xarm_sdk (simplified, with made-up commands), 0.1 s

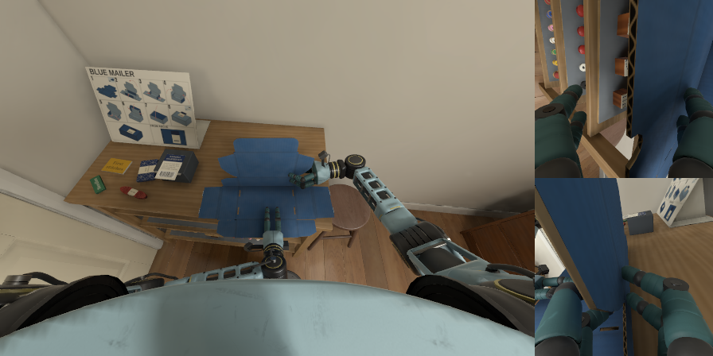R 473 -89 871, -5 98 -19, 98 1 -18, 0, tips 19 -11 128, 19 4 126, -19 9 127, -19 -5 127. L 315 -19 756, 73 0 -68, 68 1 73, 112, tips 19 74 127, 19 -56 134, -19 -56 134, -19 74 127. Base. Head 0 58. Camera 118 0 1425, 53 0 -85, 0 -100 0
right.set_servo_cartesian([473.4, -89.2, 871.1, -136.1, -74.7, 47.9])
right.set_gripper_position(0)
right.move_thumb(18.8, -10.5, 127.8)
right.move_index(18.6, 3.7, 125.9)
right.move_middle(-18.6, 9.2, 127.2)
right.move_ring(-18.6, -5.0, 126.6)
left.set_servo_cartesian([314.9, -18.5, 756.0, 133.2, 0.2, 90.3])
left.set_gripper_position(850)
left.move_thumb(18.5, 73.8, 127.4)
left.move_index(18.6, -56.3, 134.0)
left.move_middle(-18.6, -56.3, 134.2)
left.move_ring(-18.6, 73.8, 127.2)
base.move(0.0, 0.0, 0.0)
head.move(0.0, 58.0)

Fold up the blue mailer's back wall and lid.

right.set_servo_cartesian([486.4, -88.7, 866.1, -124.5, -69.2, 36.4])
right.move_thumb(18.8, -10.0, 127.8)
right.move_index(18.6, 3.2, 124.9)
right.move_middle(-18.6, 9.2, 126.7)
right.move_ring(-18.6, -3.0, 125.6)
left.set_servo_cartesian([315.4, -17.6, 749.6, 134.9, -0.2, 90.0])
left.set_gripper_position(752)
left.move_thumb(18.4, 62.5, 132.3)
left.move_index(18.6, -55.9, 134.8)
left.move_middle(-18.6, -55.9, 134.3)
left.move_ring(-18.6, 57.8, 133.3)
base.move(0.0, -0.1, 0.0)
